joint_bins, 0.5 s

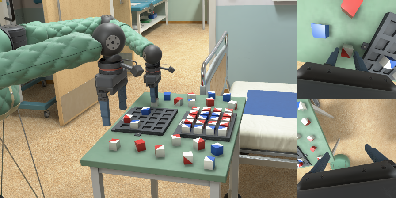R joints 100 52 -89 89 -84 99 -142, 847 -373 270, 0 0 -100, 0 -100 0, 110. L joints 88 62 -96 109 86 -82 51, 726 366 38, 0 0 -100, 7 -100 0, 46. Torso joints 543. Camera 1276 -1334 695, -30 89 -35, 95 30 -5

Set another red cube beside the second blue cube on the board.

128 128 128 128 128 128 128 255 126 127 128 127 126 130 128 58 128
